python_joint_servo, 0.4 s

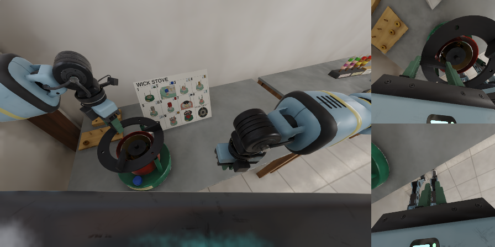R joints 108 41 -99 139 -96 83 -86, 295 -142 202, 2 1 -100, 6 -100 -1, 12. L joints 103 57 -80 117 -89 97 28, 419 266 265, 0 0 -100, -53 -85 0, 60. Torso joints 481. Base. Camera 136 1 619, 64 0 -77, 1 -100 0
right.servo_j([1.885, 0.721, -1.735, 2.423, -1.676, 1.453, -1.494])
right.gripper.move(0.012)
left.servo_j([1.791, 0.993, -1.404, 2.040, -1.547, 1.689, 0.488])
left.gripper.move(0.060)
torso.move(0.481)
base.move(0.000, 0.000, 0.000)

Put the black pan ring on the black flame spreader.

left.servo_j([1.777, 0.996, -1.405, 2.040, -1.550, 1.676, 0.483])
left.gripper.move(0.046)
